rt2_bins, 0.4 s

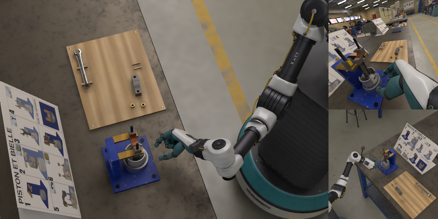R 656 -291 96, 67 -38 -64, -49 -87 0, 18, tips 15 24 125, 16 71 126, 6 43 76, -10 40 66, -21 39 60. Base. Camera 1172 132 1751, -34 -28 -90, -67 74 3

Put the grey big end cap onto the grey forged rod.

0 128 128 128 128 128 128 0 128 105 125 134 150 125 128 172 161 128 128 128 128 128 128 128 128 128
